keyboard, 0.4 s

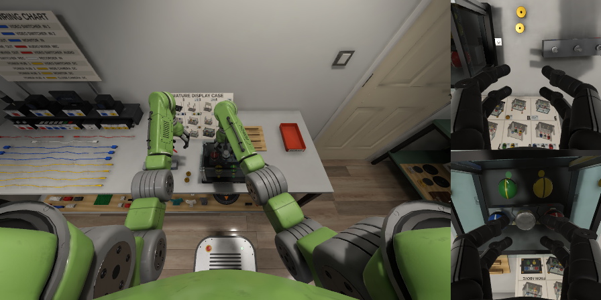R 4 641 450, 1 100 -1, -100 1 0, 45, tips 18 -30 147, 18 30 147, -18 30 147, -18 -30 147. L -236 613 466, 0 100 0, -100 0 0, 44, tips 18 30 147, 18 -30 147, -18 -30 146, -18 30 147. Base. Head 0 55. Camera 816, 0 82 57, 100 0 0

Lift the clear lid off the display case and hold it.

R> d1 f1 s1
